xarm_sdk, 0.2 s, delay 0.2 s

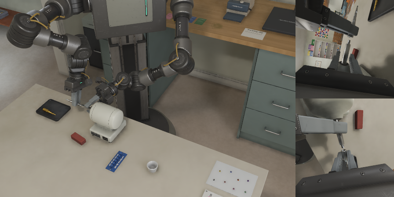R 386 -317 899, 23 -21 -95, 71 -63 31, 15. L 436 -263 897, 54 -83 -17, -13 12 -98, 29. Base. Camera 1548 -199 1876, -74 14 -66, 21 98 -3
right.set_servo_cartesian([385.8, -316.5, 898.9, 161.9, -0.1, 48.2])
right.set_gripper_position(119)
left.set_servo_cartesian([435.7, -262.6, 896.9, -99.8, -2.6, -146.4])
left.set_gripper_position(226)
base.move(0.0, 0.0, 0.0)

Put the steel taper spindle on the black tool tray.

right.set_servo_cartesian([344.1, -365.5, 912.7, 171.7, 0.0, 48.2])
right.set_gripper_position(3)
left.set_servo_cartesian([435.6, -262.3, 895.5, -99.8, -2.5, -146.4])
left.set_gripper_position(306)
